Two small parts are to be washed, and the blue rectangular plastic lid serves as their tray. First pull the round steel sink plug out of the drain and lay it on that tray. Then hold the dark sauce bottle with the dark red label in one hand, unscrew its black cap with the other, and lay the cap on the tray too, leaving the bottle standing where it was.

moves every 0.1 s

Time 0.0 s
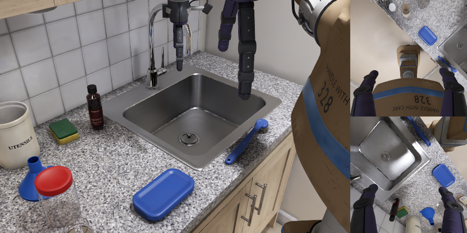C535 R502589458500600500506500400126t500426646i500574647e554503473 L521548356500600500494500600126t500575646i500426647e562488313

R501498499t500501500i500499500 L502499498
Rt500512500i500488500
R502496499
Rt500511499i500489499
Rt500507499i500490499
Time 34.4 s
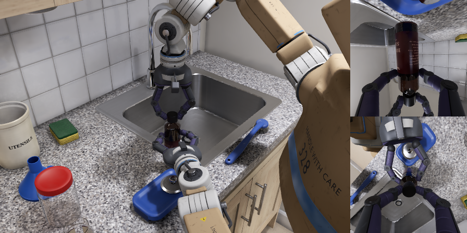C535 R499618425500600500400500496021t500482645i500520646e538540462 L499634423478517596403500477041t500528646i500470647e522608301

Lt500482494i500529490
Lt500471487i500544478
Lt500468485i500547475
Lt500468485i500547475
hold
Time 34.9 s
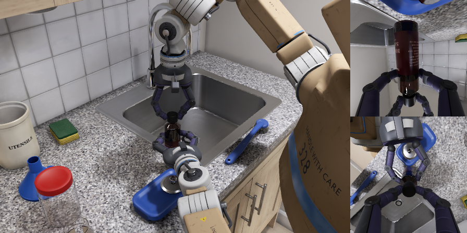C535 R499618425500600500400500496021t500482645i500520646e538540462 L499634424478517596403500477036t500525645i500472646e522608302

R501498499500499500500 Lt500469486
R501498499500492500500
R501498499500483500500
R501497499500471501500e501496497
R501497498500462501500
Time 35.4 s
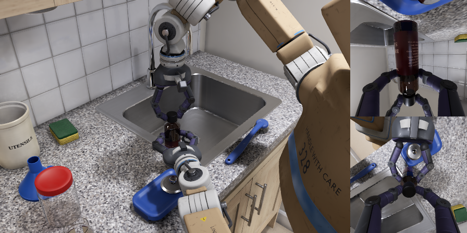C535 R499618425500600500405500468021t500482645i500519646e538539462 L498634423477517596403500477036t500525645i500472646e522608302

R502497498500452501500
R502498499501445500500e502496495 Li500549473
R501498499501441500500
R501497498500440500500e502494494 Lt500472488
R500497498500442500500t500531484i500463477
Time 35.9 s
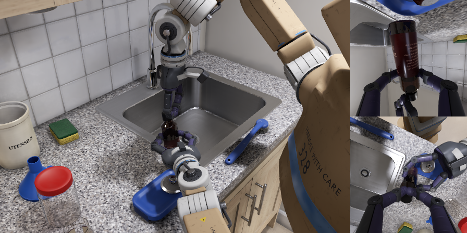C535 R500618425501600500473500404000t500491642i500501638e540537461 L498634423477517596403501476036t500527645i500474647e522609302

R499497499500441501500i500475484 Lt500468486i500546474
R499499499500440501500i500476485 Lt500466485i500543475
R499499498500441501500t500495504i500509508
R499498498500453501500t500496504i500508507 Li500541477
R498498498500474501500t500497504i500506506
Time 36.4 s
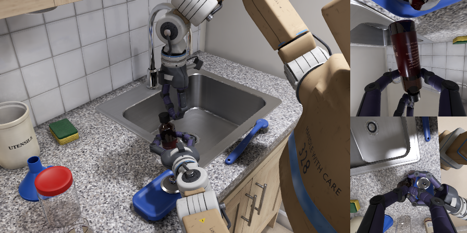C535 R500618425500600500561500420000t500493643i500508645e541535460 L497634423476518596403502476036t500530646i500477646e522609301

Rt500499503i500500503
Rt500499503i500497501
R501499499500500500500t500500502i500495500 L501498499500500500500
Rt500505498i500485493 L501498499
Rt500517490i500468480
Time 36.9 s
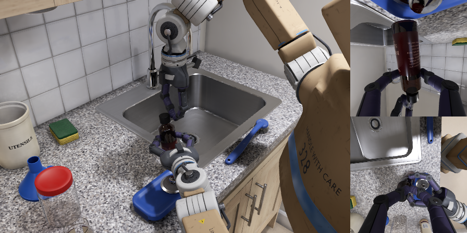C535 R500618425500600500563500423000t500496645i500507647e542535460 L497635423476518595403504475036t500529646i500476646e522609301

Rt500528481i500456465
R501498498t500527481i500457465
Rt500525482i500458466
R501496499500501500500t500517487i500466474
R502494499500502500500t500495497i500491492
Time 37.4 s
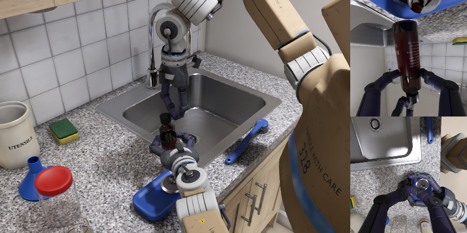C535 R500617425501600500563500422000t500497643i500506646e542535460 L497635423476518595403503475036t500529646i500476646e522609301

R502491499500505500500t500474502i500519500
R502488498500509501500t500470503i500528502
R502485499501517501500t500473503i500526503
R501484499501525501500t500480501
R501489498500533500500t500490501i500505500 Lt500464484
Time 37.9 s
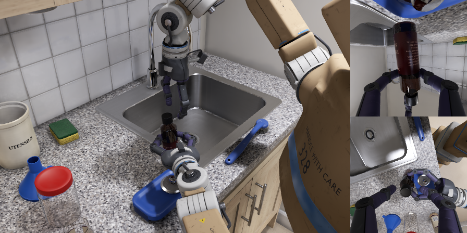C535 R500612425500600500540500408052t500464645i500532647e543533460 L497635423477518596403503476036t500528645i500475646e522609301

R501495498500539500500t500501501i500501500 L502498498500500501500
R500498499500542500500t500505500i500499500e496502499 L502497499
R500498499501543500500t500505500 L503497500500501501500t500466485i500544476
R501498498501543500500t500503500 L504496500
R501498498500543500500i500499500e498500498 L504496500500501502500
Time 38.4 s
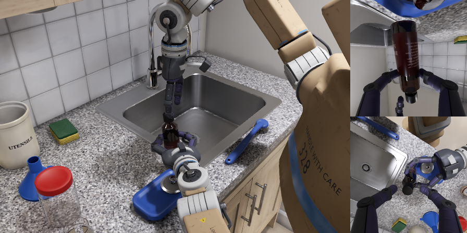C535 R500612425500600500467500406047t500468646i500531647e542535460 L498634423477518596403501477036t500527645i500474646e522609301

R500499499500543501500t500501500e501498497
R500498499500543501500t500501500i500499500 L503496500
R501498498500543500500 L504496499500500501500
R500498498500543500500e496502499 L504496499
R500499498500540500500e500497496 L503497499500501501500
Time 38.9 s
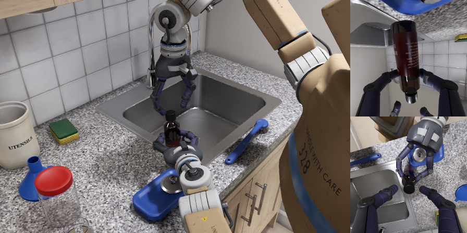C535 R499611425500600500411500454045t500469646i500531647e541535460 L499634423477517596403499477036t500527645i500474646e522608301

R500498499500536500500
R501498499500527500500
R501498499500518500500
R501499498500510501500
hold
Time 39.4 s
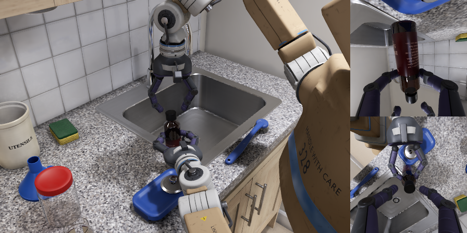C535 R499611425500600500401500489045t500469646i500531647e541535459 L499634424478517596403499478036t500527645i500474646e522608301

hold
R502498500500501500500 L501497499501500501500
R501498501500503500500 L501497500
R501497502500506500500 L501496500502500501500
R500497502500508499500 L500495501503500502500
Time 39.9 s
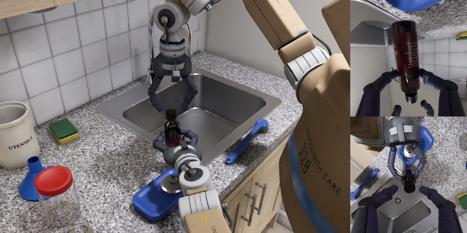C535 R499611426500600500400500495045t500469646i500531647e542535460 L499633424478515596403498478036t500527645i500474646e522609302

R500497503500509499500 L500494501504500503500
R500499503500509500500 L500493501505500503500
R500500502500508501500e500500500 L500493501505500503500
R501501501500505500500 L500493502505500503500
R501502500500502500500 L500493502505500503500
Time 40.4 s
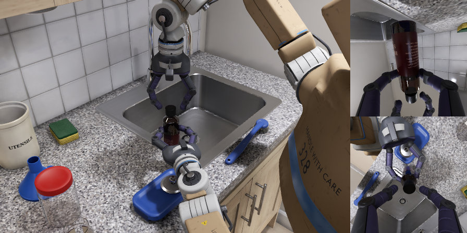C535 R498611427501600500400501508045t500469646i500531647e542535460 L498630425477506597403495478036t500527645i500474646e524611303

R501503499 L500494501504500502500
R501502499 L500495500503500502500
R502501499
hold
L502498499501499500500
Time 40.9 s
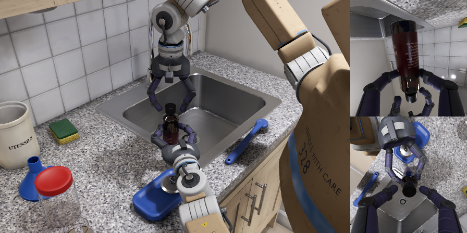C535 R498613427500600500400500508045t500469646i500531647e541536461 L498629426477502597403493477036t500527645i500474646e524613304

hold
hold
R501498498t500505500i500494500
R500498498
Rt500505500
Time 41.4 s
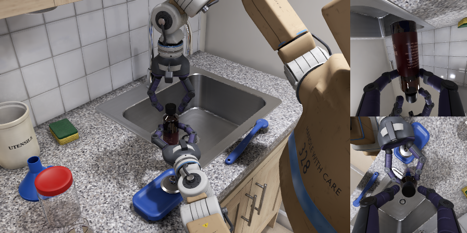C535 R498613427500600500400500508036t500473646i500526647e541536461 L498629426476502597403494477036t500527645i500474646e525613304

Rt500505500i500494500
Rt500505500i500494500
Rt500505500i500494500
Rt500505500i500494500
Rt500505498i500491497
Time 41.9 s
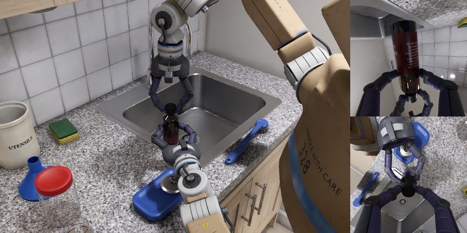C535 R498613427500600500400500508025t500479646i500521647e541536460 L498629426476502597403494477036t500527645i500474646e525613304

R502499499500496500500t500517493i500473488
R502499499500491500500t500528486i500459476
R502499499500487500500t500531483i500456471
R501498499500484500500t500531484i500456472
R501498499500482500500t500528486i500459476 L501498499500501500500
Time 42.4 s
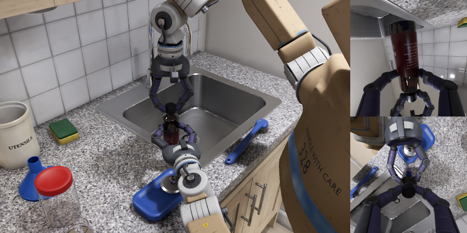C535 R498613427501600500401501488021t500481645i500519646e541536460 L498629426476502597403494476035t500526645i500473647e525613304

R501498498500480500500t500530484i500456472
R502498498500479501500 Lt500469487i500547474
R502498498500479501500
R502498499500486500500
R501498499e500497495
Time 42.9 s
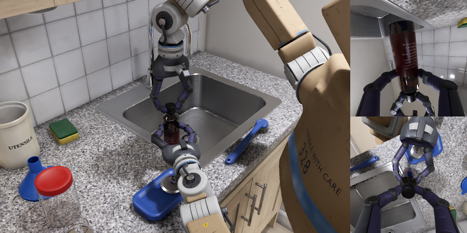C535 R498613427501600499408500460021t500481645i500518646e542535460 L498629426476502597403494477035t500525644i500472647e525613304

hold
hold
R501498498500494501500 Li500548472
R501498499500489501500
R501498499500485500500
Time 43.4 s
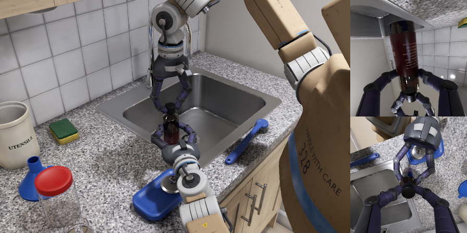C535 R498613427500600499413500451021t500481645i500518646e542534460 L498629426477502597403494477036t500525645i500473647e525613304

R501498499501484500500
R501498498501489500500
hold
hold
hold
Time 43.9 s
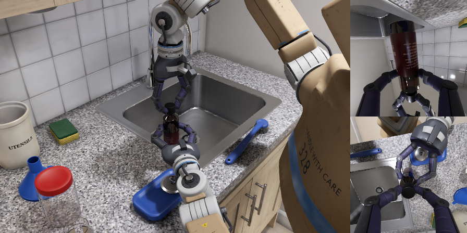C535 R498613427501600500420501441021t500481645i500518646e542534459 L498629426477502597403494477036t500526645i500473647e525613304

R502498499500491500500
R502498499500482500500
R502498499500471500500
R502498499500462500500
R503498499500451500500
